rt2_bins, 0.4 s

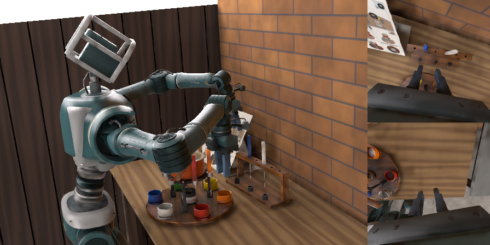R 339 -334 274, -1 -1 -100, 19 -98 1, 26. L 584 63 278, 29 1 -96, 5 -100 0, 30. Base. Camera -188 -1543 803, 31 91 -27, 94 -34 -8

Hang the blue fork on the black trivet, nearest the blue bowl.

0 128 128 128 128 128 128 196 161 144 114 128 131 140 185 128 128 128
